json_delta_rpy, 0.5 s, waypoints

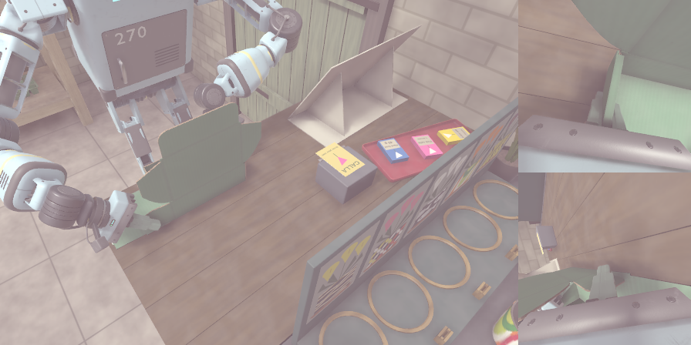R 556 -260 37, 26 71 -65, 1 -68 -73, 0. L 491 20 20, 46 0 -89, -1 -100 0, 9. Base. Camera 1097 -353 736, -54 42 -73, 61 79 0

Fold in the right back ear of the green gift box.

{"right": {"position": {"x": -51.7, "y": 30.1, "z": -0.4}, "rotation": {"roll": 0.1, "pitch": 0.1, "yaw": 0.1}}, "left": {"position": {"x": 0.2, "y": 0.1, "z": -3.7}, "rotation": {"roll": 0.0, "pitch": -0.8, "yaw": 0.1}, "grip": 0.00}, "base": {"forward": 0.1, "left": -0.1, "turn_left": 0.0}}
